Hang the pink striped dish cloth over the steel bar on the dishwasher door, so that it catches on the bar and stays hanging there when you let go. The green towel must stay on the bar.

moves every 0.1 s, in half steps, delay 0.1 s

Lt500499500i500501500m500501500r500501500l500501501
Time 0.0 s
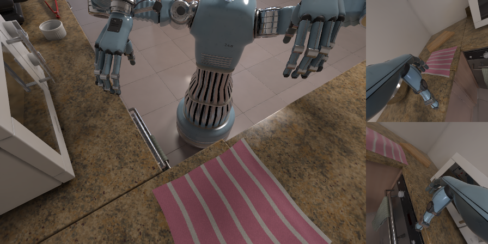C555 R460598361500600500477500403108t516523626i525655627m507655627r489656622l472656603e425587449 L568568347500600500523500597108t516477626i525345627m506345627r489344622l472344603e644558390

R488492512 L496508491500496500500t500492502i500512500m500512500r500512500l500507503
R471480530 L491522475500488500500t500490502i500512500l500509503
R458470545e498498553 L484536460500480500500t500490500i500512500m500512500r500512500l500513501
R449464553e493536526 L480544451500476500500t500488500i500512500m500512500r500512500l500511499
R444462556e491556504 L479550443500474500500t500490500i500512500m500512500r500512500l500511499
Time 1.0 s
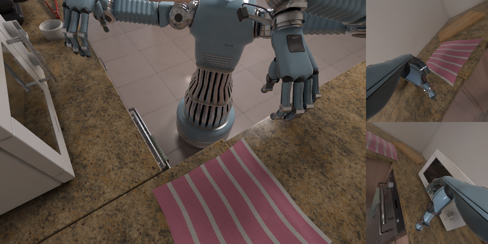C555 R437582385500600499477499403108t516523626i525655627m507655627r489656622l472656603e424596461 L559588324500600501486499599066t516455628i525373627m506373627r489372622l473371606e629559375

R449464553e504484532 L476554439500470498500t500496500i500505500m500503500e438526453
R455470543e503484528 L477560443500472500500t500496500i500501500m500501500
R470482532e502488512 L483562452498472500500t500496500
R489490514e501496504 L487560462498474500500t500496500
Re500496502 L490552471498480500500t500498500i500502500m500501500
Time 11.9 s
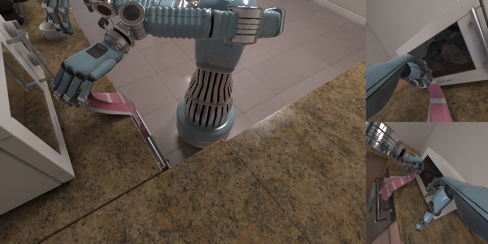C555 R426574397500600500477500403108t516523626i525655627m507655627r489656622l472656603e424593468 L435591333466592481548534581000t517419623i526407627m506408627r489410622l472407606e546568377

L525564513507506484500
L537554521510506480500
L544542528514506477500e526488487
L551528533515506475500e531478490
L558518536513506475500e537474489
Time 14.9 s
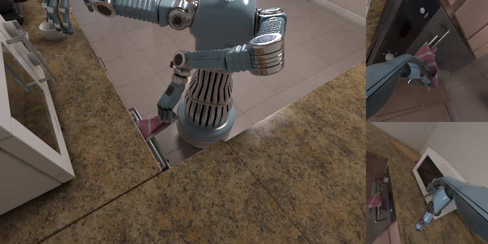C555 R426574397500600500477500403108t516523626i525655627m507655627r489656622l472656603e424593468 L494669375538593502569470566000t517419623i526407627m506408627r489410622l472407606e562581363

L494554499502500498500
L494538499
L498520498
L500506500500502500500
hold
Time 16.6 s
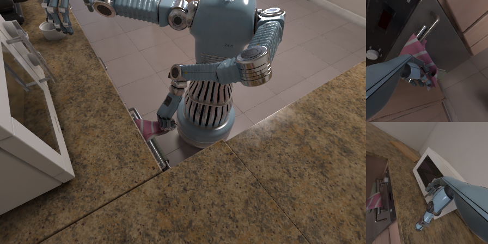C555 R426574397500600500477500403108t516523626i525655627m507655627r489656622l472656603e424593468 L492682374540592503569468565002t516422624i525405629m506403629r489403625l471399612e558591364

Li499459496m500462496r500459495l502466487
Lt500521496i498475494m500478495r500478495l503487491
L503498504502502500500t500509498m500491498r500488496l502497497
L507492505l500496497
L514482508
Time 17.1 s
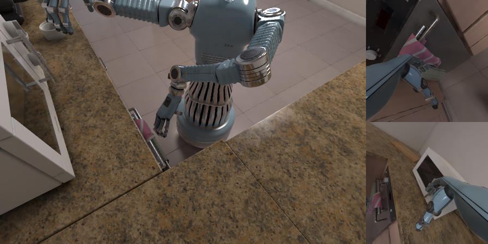C555 R426574397500600500477500403108t516523626i525655627m507655627r489656622l472656603e424593468 L492683374540591503569467565108t516477626i526346628m507346628r489347623l473348606e558591364

L518470509502500498500
L522454510t500499500e514462499
L525440512500500500500e524450497
L523424502496500503500e532442498
L518412490494500503500e537436501
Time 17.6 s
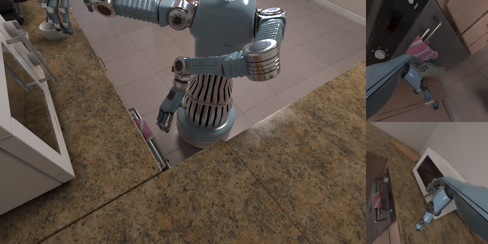C555 R426574397500600500477500403108t516523626i525655627m507655627r489656622l472656603e424593468 L497673377541591504569467564108t516478626i525345627m507345628r489344622l472344603e563583363

L517406484494500503500e542434504
L515404485494500503500e542434508
L513408485493498505500
L514414487493498505500
L512430489495500505500
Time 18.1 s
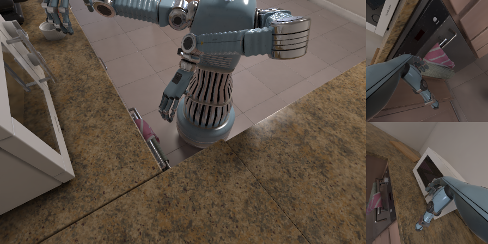C555 R426574397500600500477500403108t516523626i525655627m507655627r489656622l472656603e424593468 L501648373536593498570474566108t516477626i525345627m507345628r489344622l472344603e574566364

L508446490494500503500
L505470495
L502490500
hold
hold
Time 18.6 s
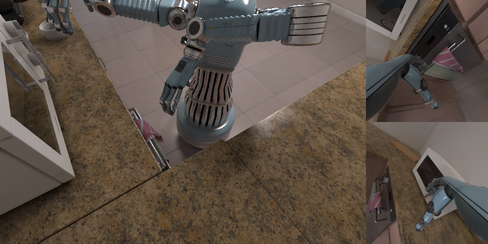C555 R426574397500600500477500403108t516523626i525655627m507655627r489656622l472656603e424593468 L503636371534594495571478567108t516477626i525345627m507345628r489344622l472344603e580560366

hold
hold
hold
hold
hold
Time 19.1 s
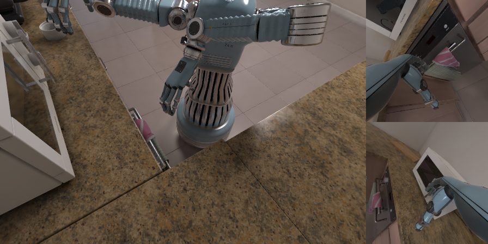C555 R426574397500600500477500403108t516523626i525655627m507655627r489656622l472656603e424593468 L503636371534594495571478567108t516477626i525345627m507345628r489344622l472344603e580560366

hold
hold
hold
hold
hold
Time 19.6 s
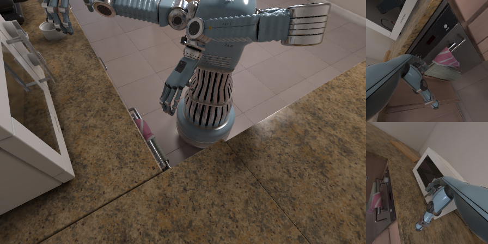C555 R426574397500600500477500403108t516523626i525655627m507655627r489656622l472656603e424593468 L503636371534594495571478567108t516477626i525345627m507345628r489344622l472344603e580560366

hold
hold
hold
hold
hold
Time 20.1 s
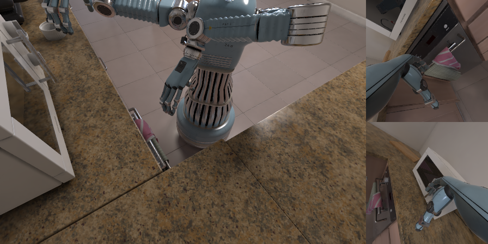C555 R426574397500600500477500403108t516523626i525655627m507655627r489656622l472656603e424593468 L503636371534594495571478567108t516477626i525345627m507345628r489344622l472344603e580560366

hold
hold
hold
hold
hold
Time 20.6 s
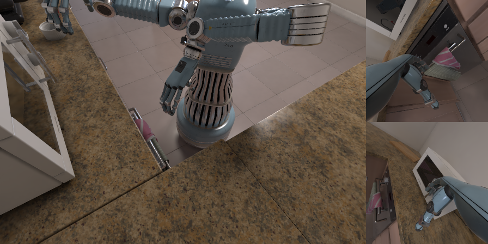C555 R426574397500600500477500403108t516523626i525655627m507655627r489656622l472656603e424593468 L503636371534594495571478567108t516477626i525345627m507345628r489344622l472344603e580560366

hold
hold
hold
hold
hold
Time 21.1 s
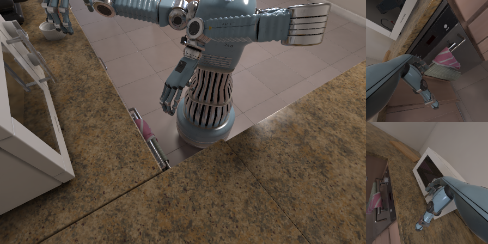C555 R426574397500600500477500403108t516523626i525655627m507655627r489656622l472656603e424593468 L503636371534594495571478567108t516477626i525345627m507345628r489344622l472344603e580560366

done
